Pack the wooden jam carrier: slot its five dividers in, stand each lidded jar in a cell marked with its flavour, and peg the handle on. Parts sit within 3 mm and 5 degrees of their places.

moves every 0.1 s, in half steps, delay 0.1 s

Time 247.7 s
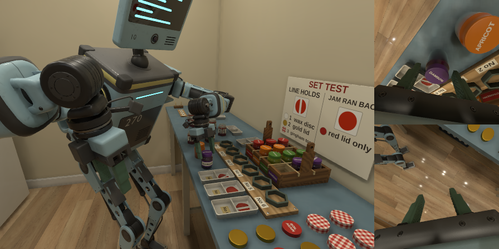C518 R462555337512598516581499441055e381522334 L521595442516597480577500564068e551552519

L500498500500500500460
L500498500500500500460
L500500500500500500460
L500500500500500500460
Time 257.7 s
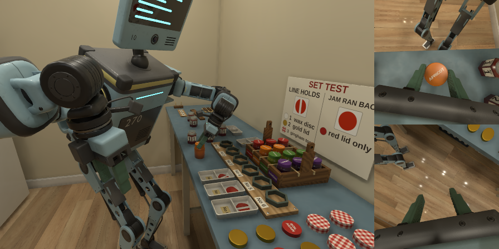C518 R462555337512598516581499441055e381522334 L513594466450586504509500600047e551547540

hold
L500474500
L503448499e506470500
L514428497501494498500
L526422495500486500500
L543442493500476500500
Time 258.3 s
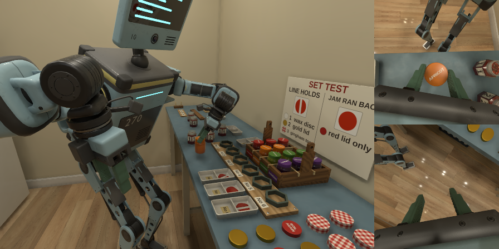C518 R462555337512598516581499441055e381522334 L514584465450587504507500600047e552542540

L562468489500468500500
L571484488500464500500
L571488486500464500500
L571488486500464500500e497490514
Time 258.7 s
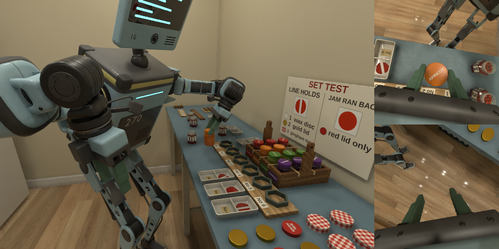C518 R462555337512598516581499441055e381522334 L526575463450586493485500599047e551538544

L571488486500462500500e498488510
L573488487500462500500e498488510
L573488487500464500500e500490506
L574488485500464500500e500490504
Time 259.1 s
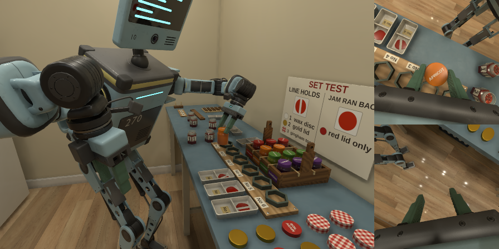C518 R462555337512598516581499441055e381522334 L541573460454586479459499591047e551536547

L573488487501462498500
L573486487501462498500
L573488487500462500500
L573488487500464500500
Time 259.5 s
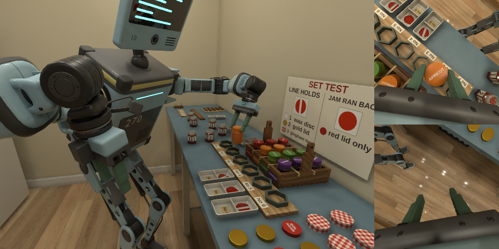C518 R462555337512598516581499441055e381522334 L556571458460586469438499578047e551534547

L575488488498464499500
L575488488498464499500
L574488490501462498500e506484485
L574488490501462498500
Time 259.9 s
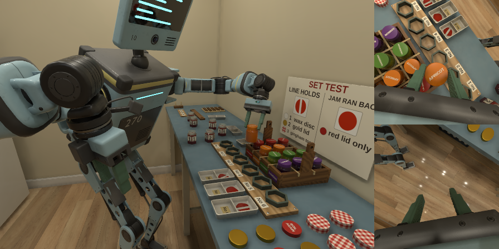C518 R462555337512598516581499441055e381522334 L574568454471586458417500555047e552534545

L574488490500462500500
L574490490500464500500
L574486490500464500500
L574488490500462500500
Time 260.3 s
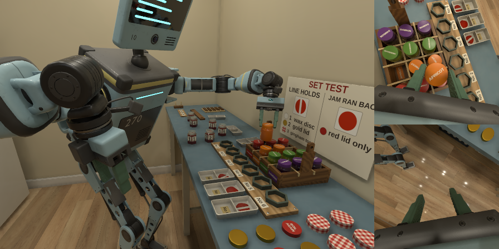C518 R462555337512598516581499441055e381522334 L590565452484586452405499530047e553531540

L574486490501462498500
L576488492501464498500e507480464
L574490492500464500500
L563502492498468499500
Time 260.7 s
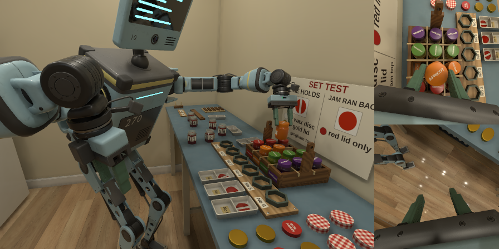C518 R462555337512598516581499441055e381522334 L604563450496586450400499506047e554529533

L547518494501476498500
L529534498501486498500
L511538498500494500500
L504526501
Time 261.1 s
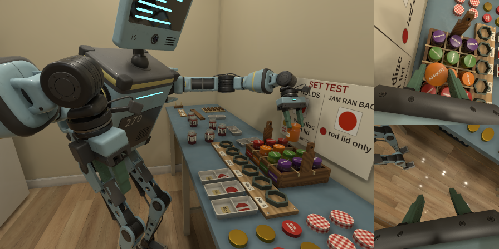C518 R462555337512598516581499441055e381522334 L617566448507586450401500485047e555529527

hold
L497500501
hold
L500500500
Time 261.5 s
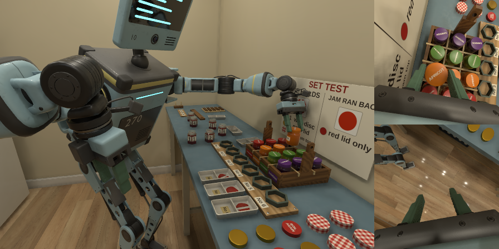C518 R462555337512598516581499441055e381522334 L618570449508586450401500484047e555531527

hold
L500502500
L503518499
L505538498
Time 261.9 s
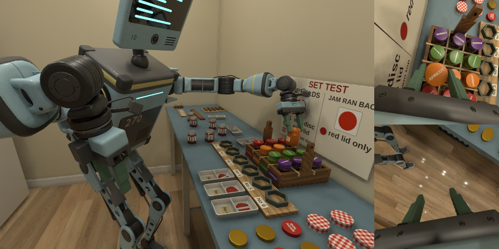C518 R462555337512598516581499441055e381522334 L617570448508586450401500484047e555531527

L503554499
L500562500
L500554500
L500540500
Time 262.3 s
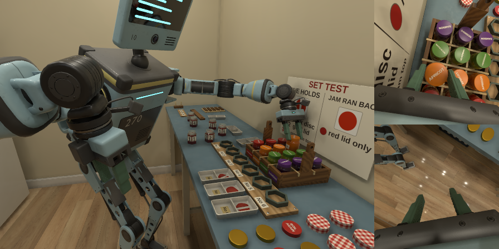C518 R462555337512598516581499441055e381522334 L618581448508586450401499484047e555536526

L500532500e498508499
L500526500
L499514502
hold
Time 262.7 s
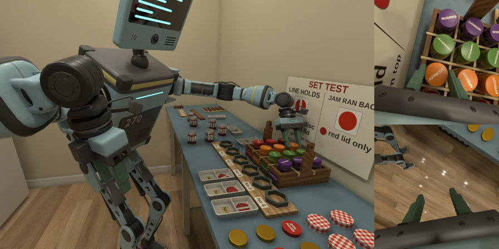C518 R462555337512598516581499441055e381522334 L618589448508586450401500484047e554539525

hold
hold
L498500499
L496498499
hold
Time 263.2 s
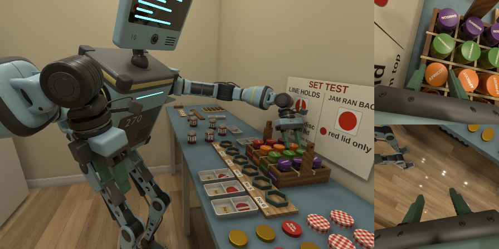C518 R462555337512598516581499441055e381522334 L618589448508586450401500484047e554539526

L498502499
L500502500
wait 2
L500504500500500500510
L500504500500500500509
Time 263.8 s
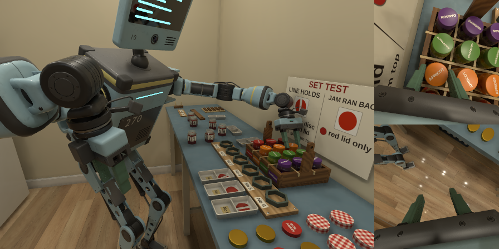C518 R462555337512598516581499441055e381522334 L618589448508586450401500484047e554539526

hold
L501498498
hold
hold
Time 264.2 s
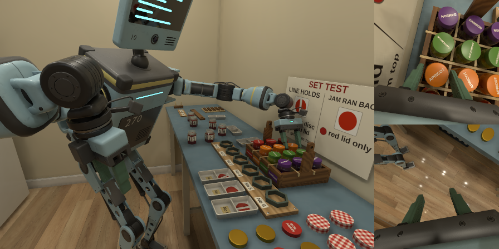C518 R462555337512598516581499441055e381522334 L618590448508586450401500484056e554540526

hold
L500474500
L499444502
L496414509
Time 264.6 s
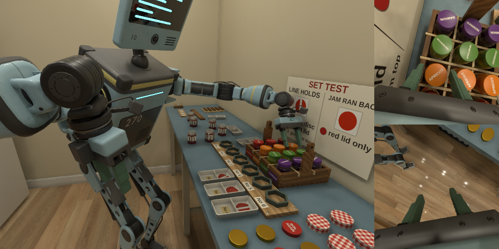C518 R462555337512598516581499441055e381522334 L618586448508586450401500484056e554539526

L490402522502500501500
L481406544506500500500e498450544
L469422565508500501500
L459450585509500504500
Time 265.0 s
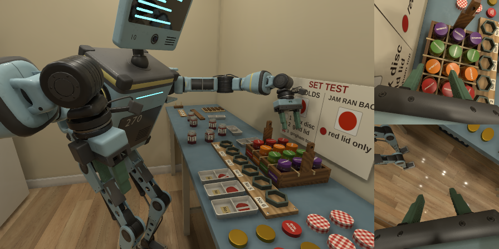C518 R462555337512598516581499441055e381522334 L615566455508587452401500484056e554530532

L454474598509500504500
L452492604510500502500
L451498606512498502500
L451502606511498504500e459494587
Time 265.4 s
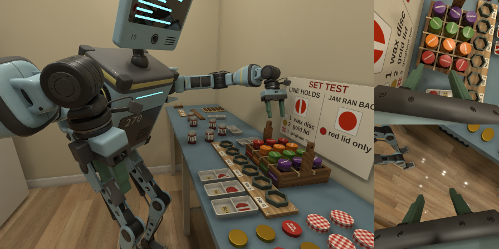C518 R462555337512598516581499441055e381522334 L605561476508591459401501483056e550527551

L451502606511500504500e454492583
L450502605511500504500
L450502605512500502500
L451504606512500502500
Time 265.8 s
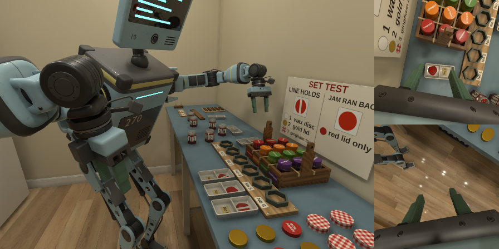C518 R462555337512598516581499441055e381522334 L595561499506594466402500482056e540526570

L451502606511500504500
L451502606511500504500
L452500604512500502500
L452500604512498502500
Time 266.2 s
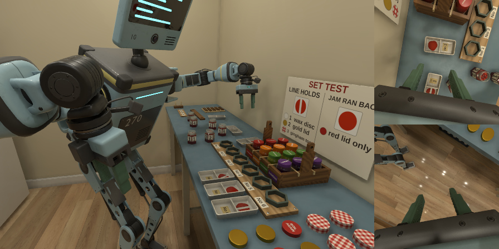C518 R462555337512598516581499441055e381522334 L585562522505597474402500482056e527526584

L452500604511498504500
L452500604511500504500
L450500603512500502500e429506540
L452500604512500502500
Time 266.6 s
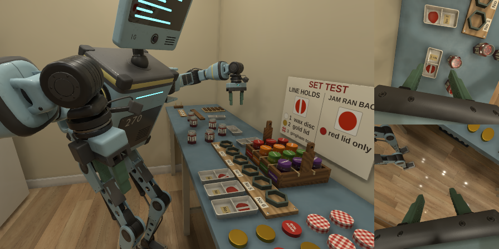C518 R462555337512598516581499441055e381522334 L574562545503598483402500481056e511525595

L452500604509500504500
L451502606511498504500
L451500606512498502500
L452500604512498502500
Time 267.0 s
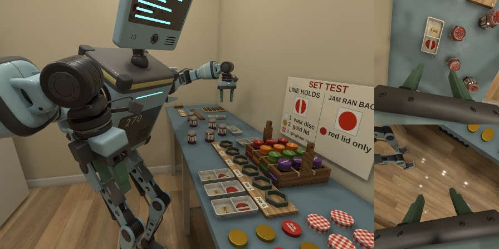C518 R462555337512598516581499441055e381522334 L564562568502600491402500480056e496526602

L452500604512500502500e431484512
L452500604512500502500e431466508
L452498604512498502500e437466504
L452498604512498502500e442480501
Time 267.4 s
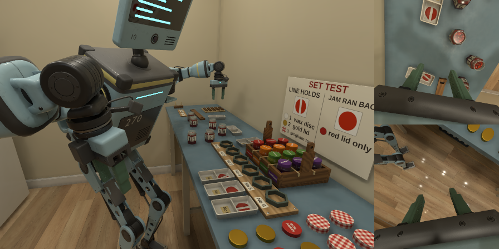C518 R462555337512598516581499441055e381522334 L554562590500600499402500479056e480522605

L452498604512500502500e449492500
L451500606511500504500e451494499
L452500604511498504500e460492498
L452500604512498502500e465492497
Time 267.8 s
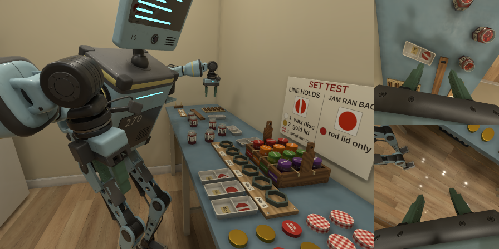C518 R462555337512598516581499441055e381522334 L545562610498600506402500479056e469519605

L452500604510498502500e469494497
L451498606510500502500e474496496
L452500604512500502500
L453508602512498502500
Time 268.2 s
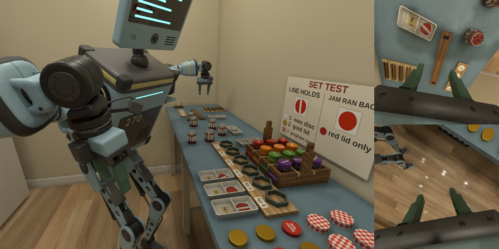C518 R462555337512598516581499441055e381522334 L535562633497599513402500478056e463518604

L454518600512498502500
L456540593512498502500
L464564578510500502500
L476586557506500500500
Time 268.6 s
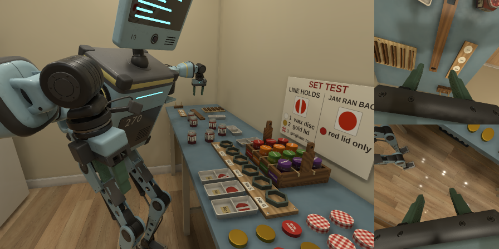C518 R462555337512598516581499441055e381522334 L524568657494597522403500477056e461518604

L485596535504500501500
L494584515e504538501
L499560504e502530501
L500530500
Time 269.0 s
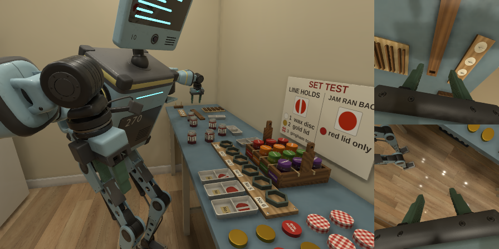C518 R462555337512598516581499441055e381522334 L521585664494597524403499477056e462525605

L503510499
hold
hold
L502514488
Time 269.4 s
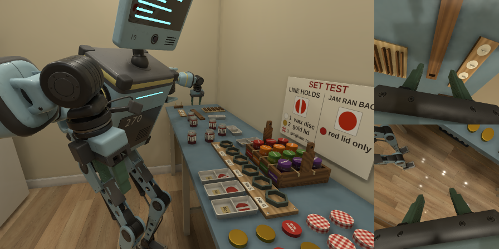C518 R462555337512598516581499441055e381522334 L521589664494597525403500477056e462527605

L505530476
L510548463
L512558457
L510558463
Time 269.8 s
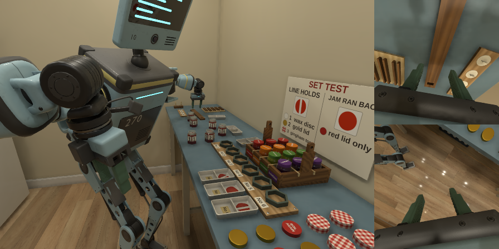C518 R462555337512598516581499441055e381522334 L522596658494597525403500477056e461529604

L507548477
L504540491
L501532496e503518499
L500518500
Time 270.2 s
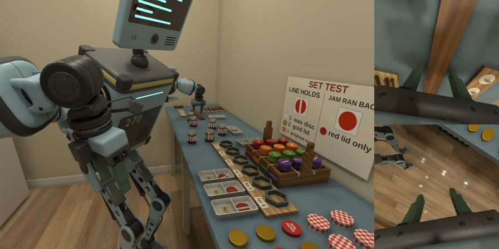C518 R462555337512598516581499441055e381522334 L524606654494597525403500477056e461532604

L500506500502498501500
L500500500
L500498500500500500500
hold
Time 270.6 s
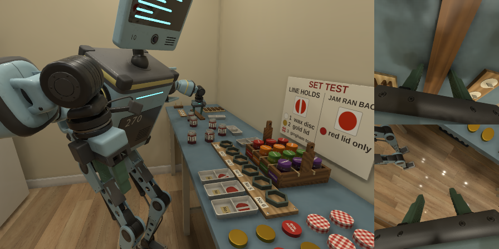C518 R462555337512598516581499441055e381522334 L524608653493596526403500476056e461534604

hold
L500500500500500500460
L500500500500500500460
L500500500500500500460
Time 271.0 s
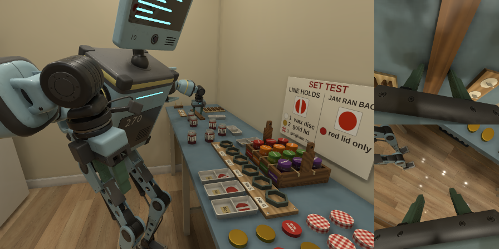C518 R462555337512598516581499441055e381522334 L524608654494597525403500476046e461534604

L500500500500500500460
hold
hold
L500474500
L501446498
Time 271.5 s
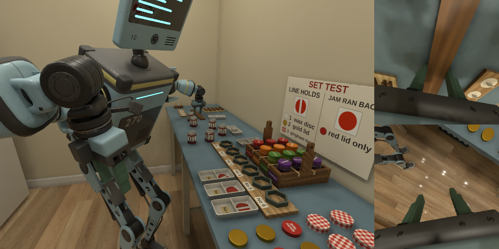C518 R462555337512598516581499441055e381522334 L524607653494597525403500476039e461534604

L505424482500494500500
L512420462500484500500e492470499
L523440438500474500500e500482500
L530466420500466500500e510492502
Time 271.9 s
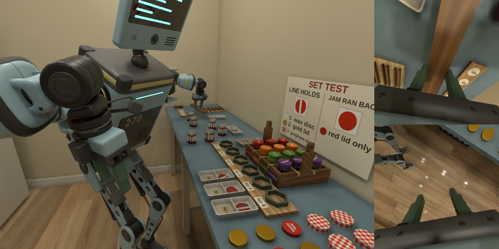C518 R462555337512598516581499441055e381522334 L525592648492597525405500469039e459528604

L535478408500462500500e518494503
L534482406500462500500e526498504
L534484406499462502500e531500503
L533484408499462502500e537502503
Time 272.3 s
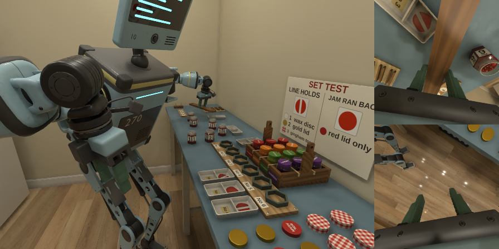C518 R462555337512598516581499441055e381522334 L532587628486597522417501444039e462526605

L534482406500462500500e540498502
L535482406500462500500e549484501
L535482406500462500500e554470499
L535482406500460500500e555470497
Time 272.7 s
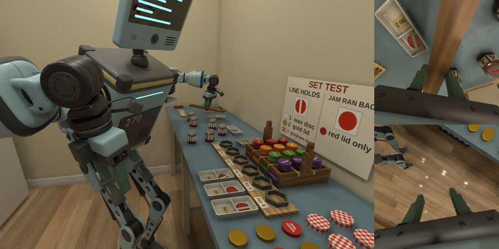C518 R462555337512598516581499441055e381522334 L538584611480596518434500425039e471525605

L534484406498462499500
L535482406498462499500e556492493
L535482408500462500500e559490490
L533482408500460500500
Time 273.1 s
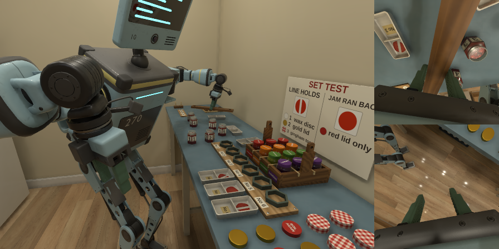C518 R462555337512598516581499441055e381522334 L546579588476597510461500408039e483521604

L534482404500460500500
L535484406500462500500
L535484406500462500500
L535482406500462500500
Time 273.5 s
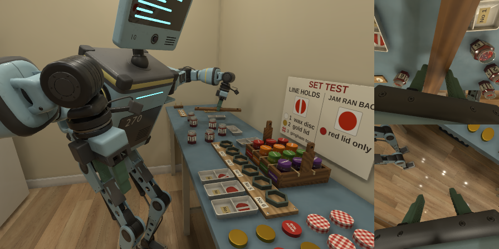C518 R462555337512598516581499441055e381522334 L554576567474597503489500401039e497521601

L535482406500462500500
L535482406501460498500
L535482406501460498500
L537482407498462499500
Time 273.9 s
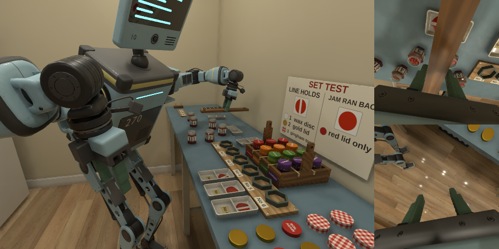C518 R462555337512598516581499441055e381522334 L561572546475597496519501402039e511524595

L537482407498462499500
L535484406500462500500
L536482405500462500500e560506454
L537482407500462500500e554500452
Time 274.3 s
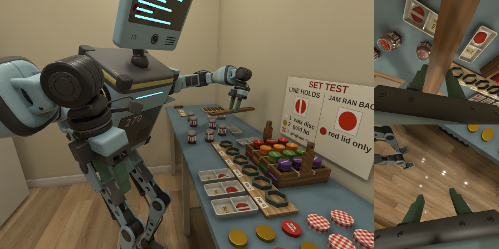C518 R462555337512598516581499441055e381522334 L569568526477597488546500411039e524527587

L537482407501460498500
L537484407500460500500
L537482407500462500500
L537482407501462498500
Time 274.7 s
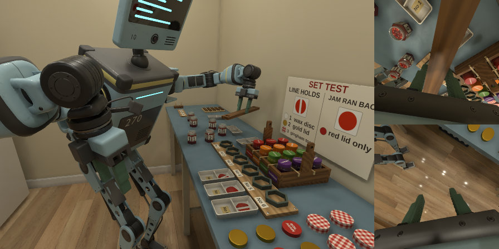C518 R462555337512598516581499441055e381522334 L576564506481597482569501428039e536528575

L537482407499462497500
L537482407498462499500
L537484407500462500500
L537484407500462500500e531488428
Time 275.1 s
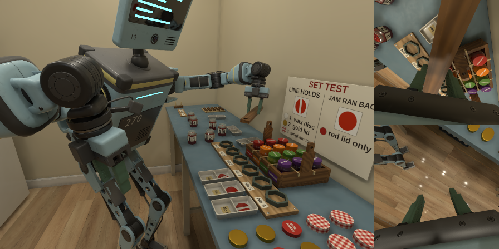C518 R462555337512598516581499441055e381522334 L584560485487597477587500451039e546528560

L537482407501462498500e529482423
L537480409501462498500e526480420
L537482407501462498500
L539482408498462499500
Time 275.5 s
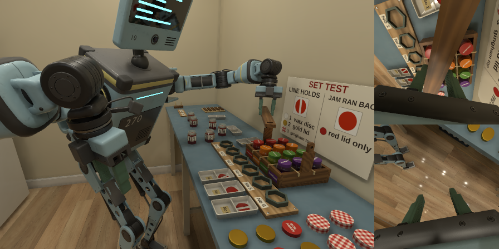C518 R462555337512598516581500441055e381522334 L592556465494597475597501477039e552524543

L539480408498462499500
L538484412501462498500
L532496422501466498500
L526510437499474497500
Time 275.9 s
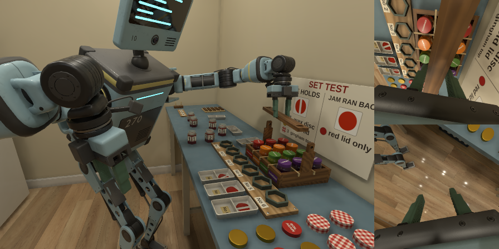C518 R462555337512598516581499441055e381522334 L600553445501597475600500506039e555521522

L516530463498484499500
L508540486
L503530499500498500500
hold
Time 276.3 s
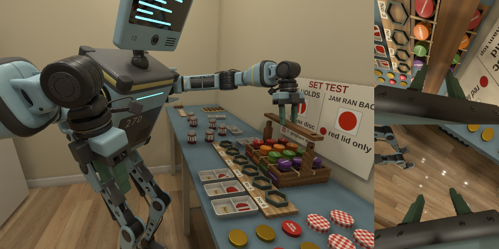C518 R462555337512598516581499441055e381522334 L603559438504597474599500516039e555523513

hold
hold
L500512504
L499524508
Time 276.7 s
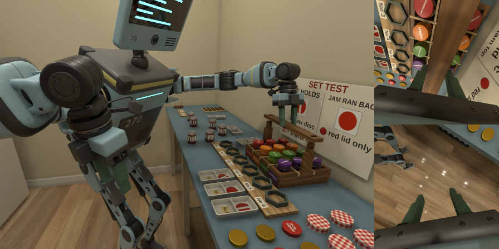C518 R462555337512598516581499441055e381522334 L603560438504597474599500516039e555523513

L500528506
L499526502
L500526500
L500530500
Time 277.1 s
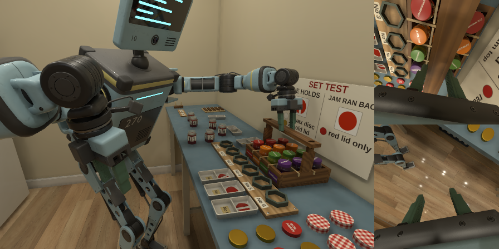C518 R462555337512598516581499441055e381522334 L603566439504597474599500516039e555526515

L500532500
L500530500
L500518500
hold
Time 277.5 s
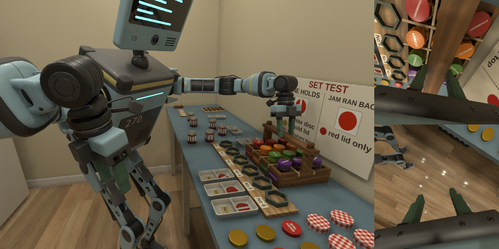C518 R462555337512598516581499441055e381522334 L603572439504597474599500516040e555530515

L500504500500500500500
hold
hold
L500504500500500500513
hold
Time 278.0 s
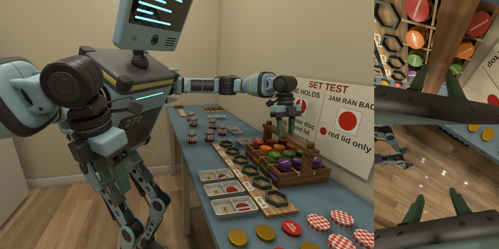C518 R462555337512598516581499441055e381522334 L603572439505597474599499516039e555530516

hold
hold
hold
hold
L500474500
